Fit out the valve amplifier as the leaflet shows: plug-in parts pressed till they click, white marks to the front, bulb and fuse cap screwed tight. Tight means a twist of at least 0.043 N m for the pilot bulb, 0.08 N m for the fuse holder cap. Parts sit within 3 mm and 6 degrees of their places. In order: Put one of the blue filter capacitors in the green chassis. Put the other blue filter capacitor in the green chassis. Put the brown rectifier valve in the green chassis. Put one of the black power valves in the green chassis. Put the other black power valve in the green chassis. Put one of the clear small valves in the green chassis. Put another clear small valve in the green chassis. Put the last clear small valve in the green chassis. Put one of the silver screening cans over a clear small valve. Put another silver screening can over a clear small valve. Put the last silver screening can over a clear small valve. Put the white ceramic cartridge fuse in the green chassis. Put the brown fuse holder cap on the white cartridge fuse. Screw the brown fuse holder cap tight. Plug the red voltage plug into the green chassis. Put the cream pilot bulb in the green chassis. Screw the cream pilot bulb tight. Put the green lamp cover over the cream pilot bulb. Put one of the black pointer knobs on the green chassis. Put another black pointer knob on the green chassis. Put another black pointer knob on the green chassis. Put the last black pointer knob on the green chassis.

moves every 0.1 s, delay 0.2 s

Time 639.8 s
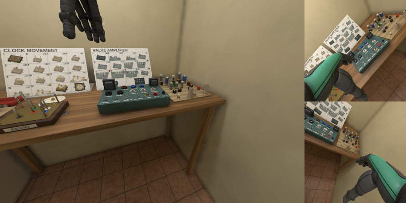C529 R575489288500600500499500600096t515488623i521606624m504606625r487607622l472604602e620506235 L472498312500600501501501400096t515512623i521394624m504394625r487393622l472396602e410498251 E499508

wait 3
R500501500e502499498 L500501500e498498499
Re503497496 Le497496498
Re504496495 Le497494497
Re504496495 Le496494497
Re505494494 Le496492497
Re505493493 L500501501e496491496
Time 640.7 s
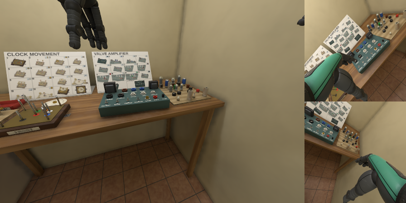C528 R575492290500600500499500600096t515488623i521606624m504606625r487607622l472604602e621509236 L472502314500600501501501400096t515512623i521394624m504394625r487393622l472396602e409500252 E499508

Re505493492 L500501500e495490495
R500501500e506493491 Le495490495
Re506491490 Le495488494
Re506490490 Le495486494
Re506489489 Le495486494
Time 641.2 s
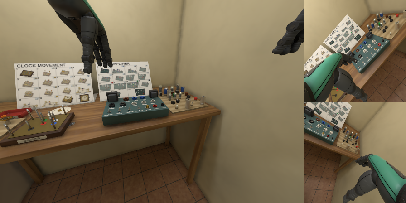C525 R575502295500600500499500600096t515488623i521606624m504606625r487607622l472604602e623515237 L471512319500600501501501400096t515512623i521394624m504394625r487393622l472396602e407505255 E499508

Re506488488 Le495485493
Re506488488 Le495485494
Re506487488 Le495483493
Re506486487 Le496482493
Re505486487 Le496483493
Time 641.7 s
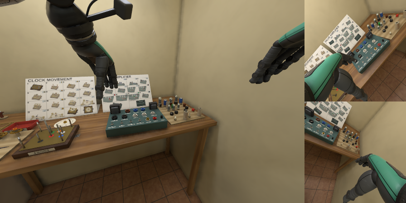C522 R575516303500600500499500600096t515488623i521606624m504606625r487607622l472604602e626523239 L471526326500600501501501400096t515512623i521394624m504394625r487393622l472396602e404511259 E499508

Re505486488 Le497484494
Re504486488 Le497483494
Re504486489 Le497483494
Re504486489 Le497484495
Re504485489 L500500499e498483495
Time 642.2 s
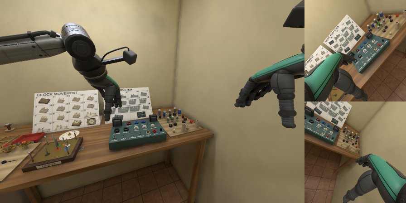C518 R574531310500600500498500600096t515488623i521606624m504606625r487607622l472604602e629530240 L471541334500600500501500400096t515512623i521394624m504394625r487393622l472396602e402517263 E499508

Re503485489 Le498483495
Re503486490 Le498484496
Re503485490 Le499484496
R500499500e502485491 Le499483496
Re502486492 Le499485497
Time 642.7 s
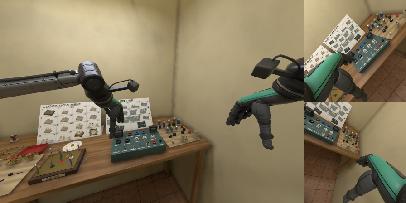C515 R574546317500600500498500600096t515488623i521606624m504606625r487607622l472604602e630537241 L471555340500600500501500400096t515512623i521394624m504394625r487393622l472396602e401522268 E499508

Re502486492 Le499485497
Re502486492 Le499485498
R500500500500500501500e502485492 Le500484498
R500499500e502484492 Le500483498
Re502484492 L500500499e500483498
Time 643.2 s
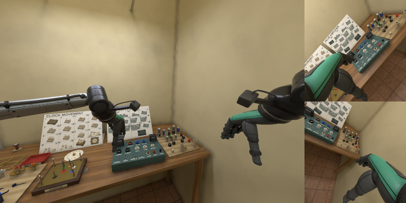C513 R574558322500600500498500600096t515488623i521606624m504606625r487607622l472604602e631542242 L471567345500600500501500400096t515512623i521394624m504394625r487393622l472396602e401526271 E499508

Re501483493 Le500484499
Re501483493 Le500484499
Re501483494 Le501484500
R500499499e501486495 Le501486500
Re501488496 Le501488500
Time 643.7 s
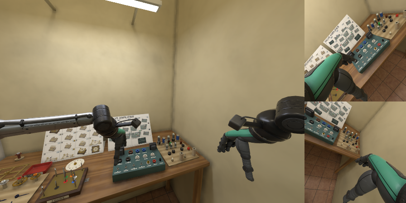C511 R574570326500600500498500600096t515488623i521606624m504606625r487607622l472604602e632545242 L471580350500600500501500400096t515512623i521394624m504394625r487393622l472396602e401530274 E499508

R500500500e501490497 Le500491500
Re500490498 L500498500e500492500
Re500491498 Le500492500
hold
R500498499e500494499 Le500494500
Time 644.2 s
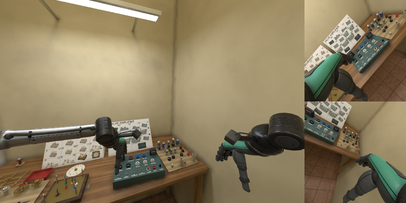C510 R574579328500600500498500600096t515488623i521606624m504606625r487607622l472604602e632547243 L471588352500600500501500400096t515512623i521394624m504394625r487393622l472396602e401533277 E499508

Re500495499
L500497500
hold
hold
hold
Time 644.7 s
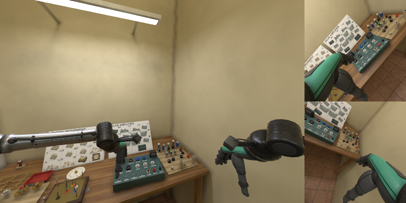C509 R574582329500600500498500600096t515488623i521606624m504606625r487607622l472604602e632548243 L471592352500600500501500400096t515512623i521394624m504394625r487393622l472396602e401533277 E499508

hold
R500499500
B502500502
B506499506
B512497512
B517496517
B522495522
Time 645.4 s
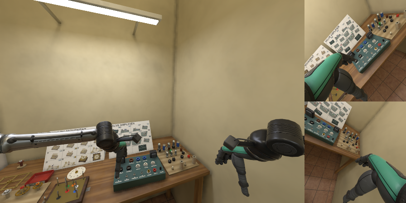C509 R574581329500600500498500600096t515488623i521606624m504606625r487607622l472604602e632548243 L471591353500600501501501400096t515512623i521394624m504394625r487393622l472396602e401533278 E499508

B527494526
B532493531
B535493535
B538493538
B541492540
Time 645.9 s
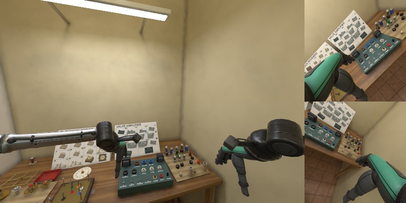C509 R574581329500600500498500600096t515488623i521606624m504606625r487607622l472604602e632548243 L471591352500600501501501400096t515512623i521394624m504394625r487393622l472396602e401533278 E499508

B543492542
B544491544
B545491544
B545491544
B544492543
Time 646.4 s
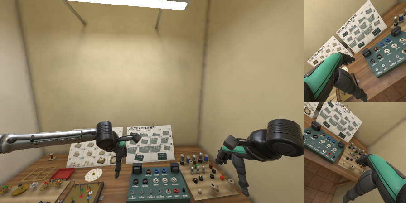C509 R574582329500600500498500600096t515488623i521606624m504606625r487607622l472604602e632548242 L471591352500600501501501400096t515512623i521394624m504394625r487393622l472396602e401533277 E499508

B542492542
B540492539
B537493537
B533493533
B529494529
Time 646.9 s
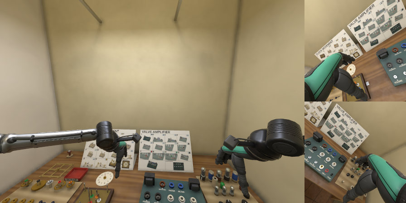C510 R574582328500600500498500600096t515488623i521606624m504606625r487607622l472604602e632548242 L471591352500600500501500400096t515512623i521394624m504394625r487393622l472396602e401533277 E499508

B525495525
B520496520
B515496515
B509498509
hold
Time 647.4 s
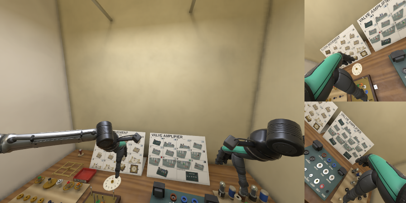C510 R574582328500600500498500600096t515488623i521606624m504606625r487607622l472604602e632548242 L471591352500600500501500400096t515512623i521394624m504394625r487393622l472396602e401533277 E499508

hold
hold
hold
hold
hold
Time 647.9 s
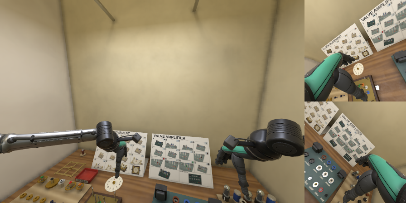C509 R574581329500600500498500600096t515488623i521606624m504606625r487607622l472604602e632548243 L471591352500600501501501400096t515512623i521394624m504394625r487393622l472396602e401533278 E499508

E492508
E468531
E435562
E404591
E387607
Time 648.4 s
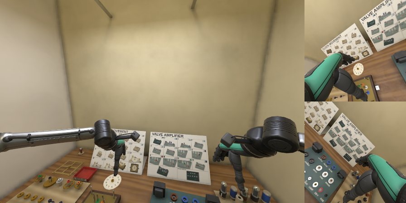C511 R571581330500600500495500600096t515488623i521606624m504606625r487607622l472604602e632547246 L467590351500600500505500400096t515512623i521394624m504394625r487393622l472396602e399532273 E497510

E391603
E415581
hold
hold
hold
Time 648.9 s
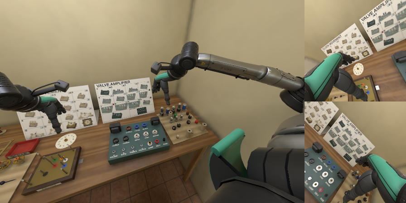C539 R511569349500600500447500585096t515488623i521606624m504606625r487607622l472604602e605535305 L410578315500600500553500415096t515512623i521394624m504394625r487393622l472396602e389520215 E468537

hold
hold
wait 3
Ri501500500r500495501
Rm501500500r500472499l501485506
Ri502500500m502500500r501441477l505454502
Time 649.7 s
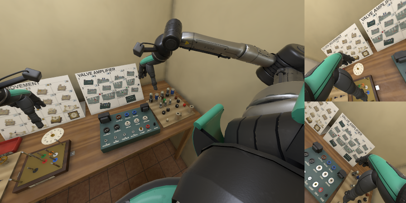C544 R501567349500600500440500580096t515488623i521606624m504606625r487607622l472604602e599533313 L403576308500600501560500420096t515512623i521394624m504394625r487393622l472396602e391518206 E463542

Rr502443452l507438477
Rr504470449l505456453
Rl502485461
Rl501501480
Rl501501495
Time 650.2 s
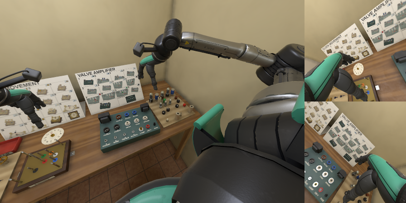C544 R501567349500600500440500580096t515488623i523605624m506606625r490540577l478539580e599533314 L403576308500600501560500420096t515512623i521394624m504394625r487393622l472396602e391518206 E463542

Rr500500499
R499500499499501501500l500500499
R497500498497502503500l500500499
R495501497495504505500
R493501497493506507500
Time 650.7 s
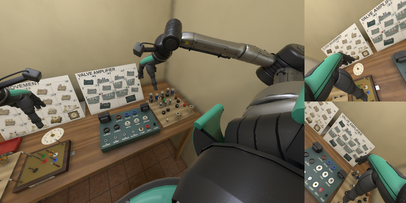C544 R501567349499600499440500580096t515488623i523606624m506606625r490540566l479539561e599533314 L403576308500600501560500420096t515512623i521394624m504394625r487393622l472396602e391518206 E463542

R490501495490507509500
R488501494488509512500
R486500493485512514500
R485499493482514515500
R483497493479516516500
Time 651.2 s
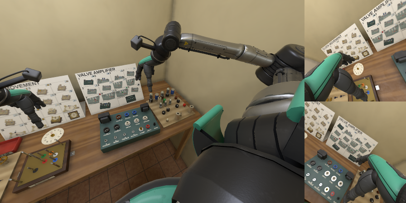C544 R496567346484598486449505586096t515488623i523606624m506606625r490540566l479539560e598533314 L403576308500600501560500420096t515512623i521394624m504394625r487393622l472396602e391518206 E463542

R482495494477518518500
R481493495474520519500
R481491498470522520500
R482489501467524520500
R483487504464526521500
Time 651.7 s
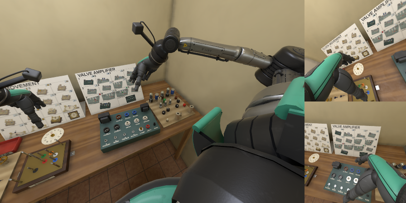C544 R485565342449577462472528592096t515488623i523606624m506606625r490540566l479539560e598534314 L403576308500600501560500420096t515512623i521394624m504394625r487393622l472396602e391518206 E463542

R484485508461527521500e501507500 Le499500500
R486484513458528521500e500507500
R489485518456529520500e501505500
R493485523453530521500e501503499
R497487527450530521500e502503499
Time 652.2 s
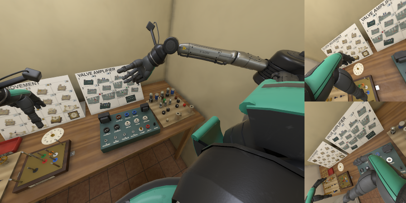C544 R475556345410521463492576564096t515488623i523606624m506606625r490540566l479539560e598536314 L403576308500600501560501420096t515512623i521394624m504394625r487393622l472396602e391518206 E463542

R501490531448530521500e501505499 Le499500500
R505494535447529521500
R509498537446529522500
R512500539445529523500
R516505539444528525500
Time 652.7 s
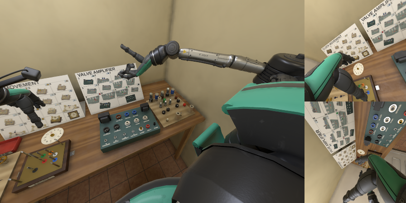C544 R474548362406475521472595489096t515488623i523606624m506606625r490540566l479539560e599538313 L403576308500600501560501420096t515512623i521394624m504394625r487393622l472396602e391518206 E463542

R519510539445527526500
R522513538446527527500
R524516535447526528500
R526518533449525529500
R527519531452525530500
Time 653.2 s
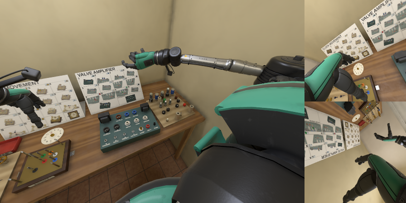C544 R484552385443494582421531448096t515488623i523606624m506606625r490540566l479539560e600539313 L403576308500600501560500420096t515512623i521394624m504394625r487393622l472396602e391518206 E463542

R527520529454525531500
R527520526457525532500
R528520524461525532500
R529520522465525532500
R528520519468524531500
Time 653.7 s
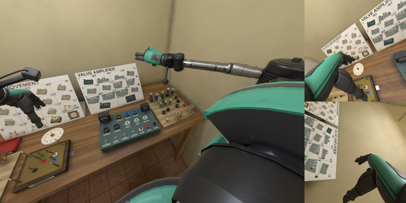C544 R499564401472548583412452497096t515488623i523606624m506606625r490540566l479539560e600540312 L403576308500600501560500420096t515512623i521394624m504394625r487393622l472396602e391518206 E463542

R528519517471523530500
R527518516473523528500
R527517514477522526500
R526516512480521524500
R525515511483520522500
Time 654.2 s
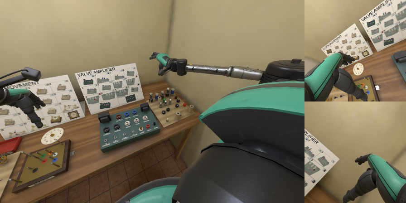C544 R514576411468573560461432562096t515488623i523606624m506606625r490540566l479539560e601541311 L403576308500600501560501420096t515512623i521394624m504394625r487393622l472396602e391518206 E463542

R523513509485519519500
R520512507488516517500
R517510505490514514500
R515509504492512512500
R512506503494510509500
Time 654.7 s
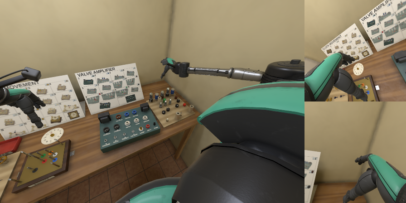C544 R526583415457575551511448585096t515488623i523606624m506606625r490540566l479539560e601541311 L403576308500600501560500420096t515512623i521394624m504394625r487393622l472396602e391518206 E463542

R509504502496507506500
R505502502498504504500
R502501501499502502500
hold
hold
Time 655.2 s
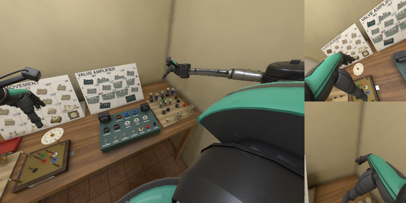C544 R532586417454573551532460586096t515488623i523606624m506606625r490540566l479539560e602541311 L403576308500600501560500420096t515512623i521394624m504394625r487393622l472396602e391518206 E463542

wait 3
R499499500
hold
hold
R505502502498499498500t500501500i500497501m500499500 L501501491500502500500
R509505504495499495500t500506501i500490501m500493500 L503503481500504500500
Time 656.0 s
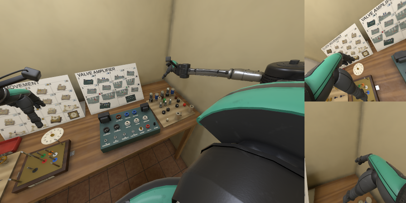C544 R532586417454573551532461586096t515488623i523606624m506606625r490540566l479539560e601541311 L403576308500600501560500420096t515512623i521394624m504394625r487393622l472396602e391518206 E463542

R510505505492498493500t500512501i500486501m500488500 L504504474500508500500
R509505505490497492500t500514501i500488500m500488500 L504504471500513500500
R511507506489496489500t500511500i501489500m500488500 L504504467500518500500
R512509508487496487500t500510500i501489500m500488500 L505505464500521500500
R514511510486495485500t500512500i500489500m500488500 L505506461500524499500
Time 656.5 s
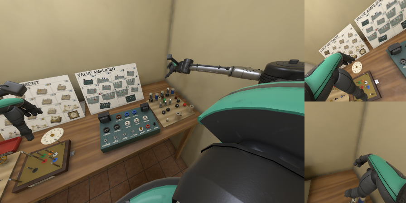C544 R536590419460583539526469591075t515502624i523590626m506593625r490540566l479539560e601541312 L405578297499600501547501412096t515512623i521394624m504394625r487393622l472396602e389521195 E463542

R515515510485495483500t500512500i500490500m500488500 L506507458499526499500
R516519510485494482500t500510500i500495500m500495500 L506507456499526499500
R516523510486494482500t500503500i500497500m500495500 L506508456499527499500
R516529510488495483500t500503500 L506512457500527500500
R515536509490496485500i500497499 L505516459500527500500
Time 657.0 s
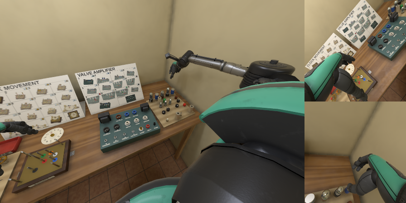C544 R545598423484598513511489599043t515518624i524575626m506577625r490540566l479539560e593544318 L408581275500600501505501400096t515512623i521394624m504394625r487393622l472396602e391531170 E463542

R513541507494498490500t501510499i499494499m500495499r500500498l500500498 L505523462499527499500
R510543505t500501500i500501500m501499500r500500501l501500500 L505528467499527499500
R506539503i500502500r500500501 L503531475499524499500
R503531501l500500501 L502532482499522499500
R501517500m500501500 L501532488499518500500
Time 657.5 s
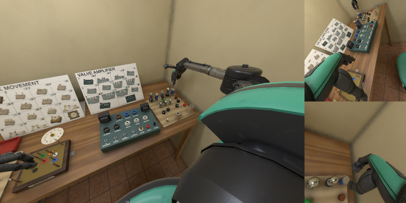C544 R552618426501600500506500600035t515523624i523572625m506573625r490540566l479539559e582550325 L410592256499600501458501409096t515512623i521394624m504394625r487393622l472396602e400541152 E463542

R500506500 L501532492499513500500
L500527495500507500500
L500522497
L500512499
hold
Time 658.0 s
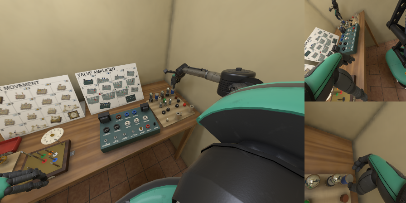C544 R553624426501600500506500600038t515520624i524574625m507574625r490540566l478539560e580553325 L411607251500600501438500422096t515512623i521394624m504394625r487393622l472396602e400541152 E463542

hold
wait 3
R501500500
hold
hold
hold
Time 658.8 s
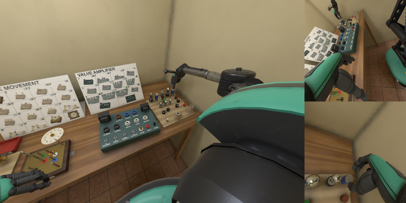C544 R553624426501600500506500600038t515520624i524574625m507574625r490540566l478539560e580553325 L410610251500600501438500422096t515512623i521394624m504394625r487393622l472396602e399541153 E463542

R501508499
R503515499500500501500
R502519499
R501519500e493504502
R500519500
R500516500
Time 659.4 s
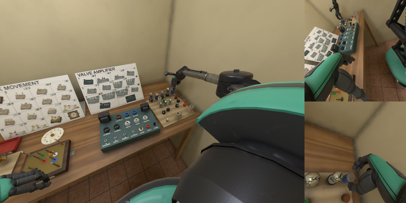C544 R553629426500600500506500600038t515520624i524574625m507574625r490540566l478539560e579555325 L410609251500600501438500422096t515512623i521394624m504394625r487393622l472396602e399541153 E463542

R500511499
hold
hold
hold
Rt500506500i500496501m500494500
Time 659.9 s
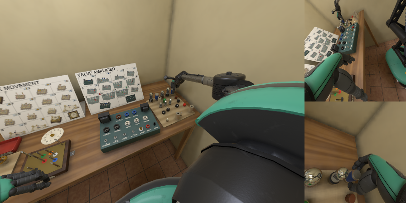C544 R553636426500600500506500600039t515520624i524574625m507574625r490540566l478539560e576557326 L410610251500600501438500422096t515512623i521394624m504394625r487393622l472396602e399541153 E463542

Ri500490501m500489500
Rt500505500i500490500m500495500
Rt500504500m500495500
Rt500506499i500496499m500497499
Rt502519495i499491497m499491497r500500497l500500498
Rt503529489i498485495m499487494l501500497
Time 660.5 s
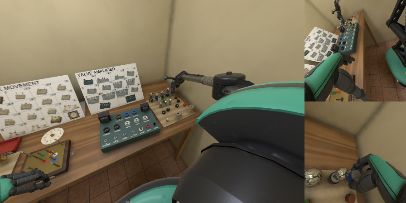C544 R553636426500600500506500600026t515525625i524565626m507566625r490540566l478539560e576557326 L410610251500600501438500422096t515512623i521394624m504394625r487393622l472396602e399541153 E463542

Rt502522493i498489496m499490496r500500497
R500495500t502517495i498491497m500493497r500500497l501501497
R500486500t502515495r500500497
R500475500t502515496r500500497l500500498
R500466500t501514496i499492498m500494498r500500497l500500498
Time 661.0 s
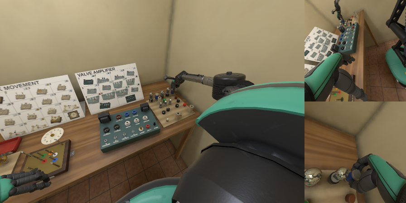C544 R553636426500600500506500600022t515527624i524565625m506564625r490540562l479540557e576557326 L410610251500600501438500422096t515512623i521394624m504394625r487393622l472396602e399541153 E463542

R497457497t501515496l500500498
R492450493t502516496i498491498r500501497l500501498
R480452483t502517495m500493497l500501498
R464462471t502519495i498489497m499492497
R452476462t502520494m499491496r499501499l500501499
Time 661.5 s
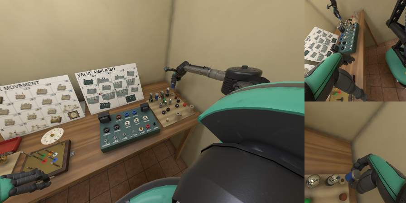C544 R552617425500600501506499600023t515527624i524565626m506564625r490540558l479540553e583550324 L410610251500600501438500422096t515512623i521394624m504394625r487393622l472396602e399541153 E463542

R447490458499499500500t502521493i499488496l500501499
R445498457t502520494r500502499e496498503 L500500500
R444502456t502519494i498489496
R444501456499500500500
R445502456
